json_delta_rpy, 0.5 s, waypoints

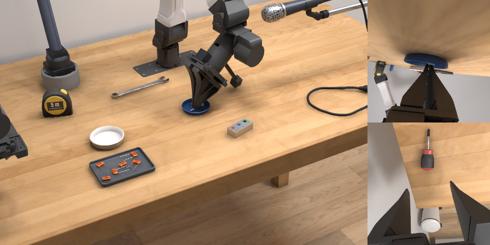R 400 -297 113, -8 -3 -100, 1 100 -3, 75. L 318 236 17, 7 -76 -64, 100 9 0, 3. Camera 1432 -433 819, -73 41 -55, 51 86 -3

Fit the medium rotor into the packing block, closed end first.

{"right": {"position": {"x": 0.0, "y": 0.1, "z": 0.0}}, "left": {"position": {"x": -0.6, "y": 0.2, "z": 5.2}, "rotation": {"roll": 6.2, "pitch": 0.5, "yaw": -0.6}, "grip": 0.00}}
